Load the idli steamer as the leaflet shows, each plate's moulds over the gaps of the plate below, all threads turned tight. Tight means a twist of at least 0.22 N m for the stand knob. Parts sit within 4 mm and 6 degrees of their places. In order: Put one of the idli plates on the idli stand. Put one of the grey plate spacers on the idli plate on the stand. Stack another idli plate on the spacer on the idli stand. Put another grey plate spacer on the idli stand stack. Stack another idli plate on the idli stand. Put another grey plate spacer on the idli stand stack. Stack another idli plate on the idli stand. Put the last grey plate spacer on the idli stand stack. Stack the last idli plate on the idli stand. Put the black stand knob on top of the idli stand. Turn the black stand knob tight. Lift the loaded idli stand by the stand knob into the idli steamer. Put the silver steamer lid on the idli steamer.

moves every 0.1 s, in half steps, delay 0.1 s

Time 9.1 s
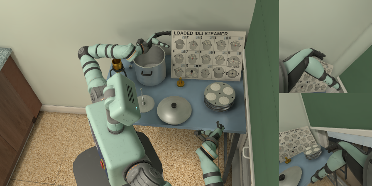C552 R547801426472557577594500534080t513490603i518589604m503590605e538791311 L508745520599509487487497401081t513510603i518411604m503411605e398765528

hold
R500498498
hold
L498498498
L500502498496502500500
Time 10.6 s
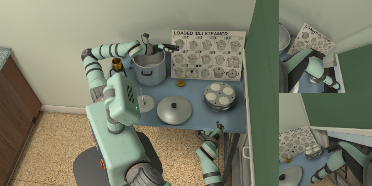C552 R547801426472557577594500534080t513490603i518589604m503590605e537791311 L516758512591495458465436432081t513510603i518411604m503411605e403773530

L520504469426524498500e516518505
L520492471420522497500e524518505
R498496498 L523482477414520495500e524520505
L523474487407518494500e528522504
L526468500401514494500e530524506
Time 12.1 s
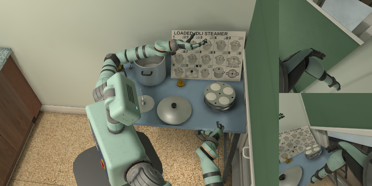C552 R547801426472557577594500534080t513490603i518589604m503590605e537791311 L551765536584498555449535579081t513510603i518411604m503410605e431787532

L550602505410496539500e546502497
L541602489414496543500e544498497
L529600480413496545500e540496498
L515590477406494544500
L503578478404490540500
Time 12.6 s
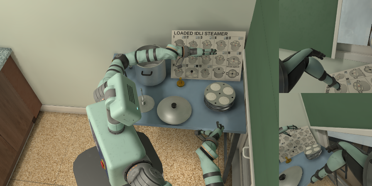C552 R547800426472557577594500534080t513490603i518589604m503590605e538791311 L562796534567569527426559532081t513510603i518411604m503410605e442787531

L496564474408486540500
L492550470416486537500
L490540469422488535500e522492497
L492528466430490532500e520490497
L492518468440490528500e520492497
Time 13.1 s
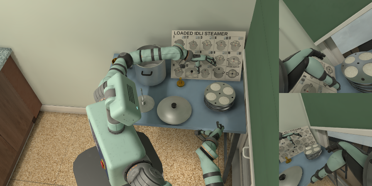C552 R547800426472557577594500534080t513490603i518589604m503590605e538791311 L560810525541587474409538484081t513510603i518411604m503410605e447786531

L492512470447490525500e516496497
L492504474455492521500e516496497
L493502480463494518500e512496497
L495498484471496514500e512496497
L495498488479496509500
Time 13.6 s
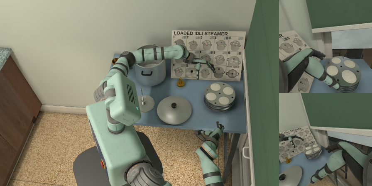C552 R547801426472557577594500534080t513490603i518589604m503590605e537791311 L558813517526574438406505467081t513510603i518411604m503410605e451783530

L496496492486498507500
L496496494
hold
hold
hold
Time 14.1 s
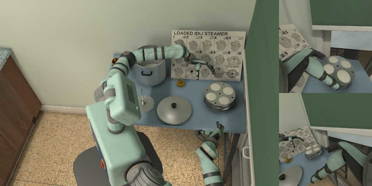C552 R547800426472557577594500534080t513490603i518589604m503590605e537791311 L557813516524571434406500466081t513510603i518411604m503410605e451783530

hold
L498494498
hold
hold
hold
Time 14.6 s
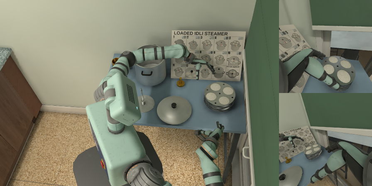C552 R547800426472557577594500534080t513490603i518589604m503590605e537791311 L557813516524571434406500466081t513510603i518411604m503410605e451783530

L498496498m500501500
Li498500500m500513500
Li497500500m500540488
L498496498i496500500m501546471
Li497500500m502535461
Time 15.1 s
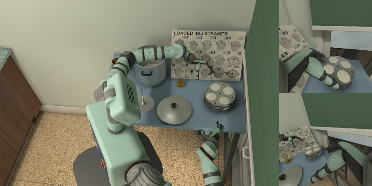C552 R547800426472557577594500534080t513490603i518589604m503590605e537791311 L557813516524571434406500466068t513510603i515411604m504449593e451783530

Lm502515470
hold
Lm500501495
Lm500500498
Rm500499500
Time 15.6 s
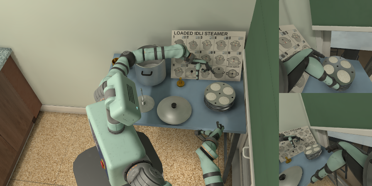C552 R547800426472557577594500534080t513490603i518589604m503590605e537791311 L557813516524571434406500466061t513511603i513411604m505463563e451783530

Ri498500500m500487500
Ri497500500m500460488
Ri496500500m501454471
Ri497500500m502465461
Rm502485470
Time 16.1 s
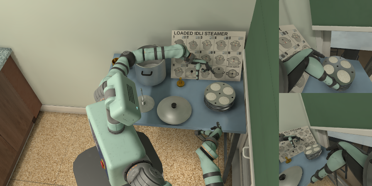C552 R547800426472557577594500534063t513490603i514589604m504541578e537791311 L557813516524571434406500466061t513511603i513411604m505463563e451783530

hold
Rm500499495
Rm500500498
R504502508t500505501i500495501m500500499 L504506504t500495501i500505501
R518512525498500498500 L515524513t500489501i500511501
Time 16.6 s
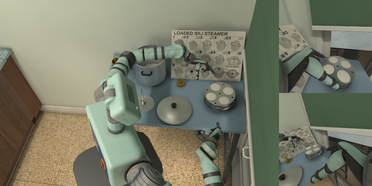C552 R548801426472557577594500534059t513491604i513587605m505537563e538791311 L557813516524571434406500466059t513509604i513413605m505463563e451784530

R533524546496500498500t500509501i500491501 L528544524500498498500t500488501i500512501
R546534563494500498500t500512500i500491499 L538560534t500487500i500509499
R554540573492500496500t500512500 L536560532502498498500t500488500i500509499
R557540577494502494500t500511500i500496498 L528546524t500495500i500504500
R555540577494502494500t500505500 L515526513t501482499i501517499m500500498
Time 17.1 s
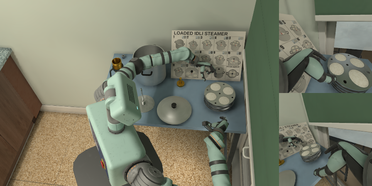C552 R561811444473562574594500535035t513507605i513573605m505537563e544797330 L566828524526570434406501465033t513492605i513430605m505463563e463792522

R555540575494502496500t500504500i500494500 L504508504t500497500i500503500m500501500
R555540577494502496500t500507500i500490500m500500499 L498498500500498500500t500488498i500513498m500500499
R557540577494502494500t500501500i500498500m500500499 L498496498500498500500t499505500i499495500m500500501
R557540577492502494500t500507499i500493499
R554540573494504496500t500499500i500501500m500500501
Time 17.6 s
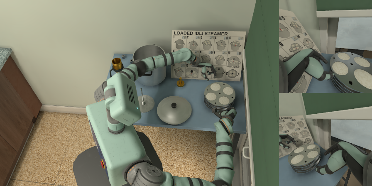C552 R577823465475568569594499534026t513513604i513566605m505537562e546798355 L567829525526571434407501464024t513486604i513435605m505463562e465793521

R546532561496504496500t500498500m500500501e495482588
R535522544496502496500
R522512527
hold
R502496498500502498500
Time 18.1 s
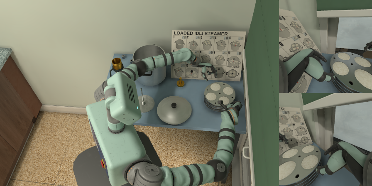C552 R585830477477570567594499534028t513511604i513567605m505537563e545795370 L567830525526571434407501464028t512488604i513433605m505463562e465793521

R500496496
L498496496
R496500500 L498502494
R492510504 L499510488
R492518504 L501518486
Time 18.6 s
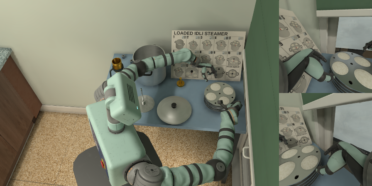C552 R585831477478571567594498533028t513511604i513567605m505537563e544795371 L567831524526571434407501464028t512488604i513433605m505463562e465794521

R494522504 L501524488
R496522504 L501522490
R496516502 L499516490
R494510502 L499508490
R494504504 L501502488
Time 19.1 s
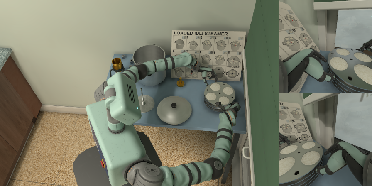C552 R584837479478571567594498533028t513511604i513567605m505537563e542798374 L568837522526571434407501464028t512488604i513433605m505463562e466797519

R494500504 L501498488
R494496504 L499496490
R494496504 L499496490
R496496504i499501500 L501494490
Lt501500500
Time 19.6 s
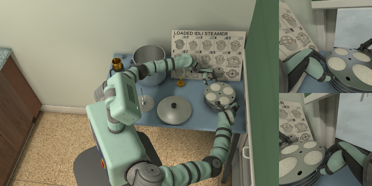C552 R584837481478571567594498533028t512511604i513567605m505537563e541798376 L569837520526571434407501464028t511489604i513433605m505463562e466797519

R494496502 Lt502500500
hold
R496496500i501500500 Lt503500500
hold
R496490498t502500500 L500490492i500499501
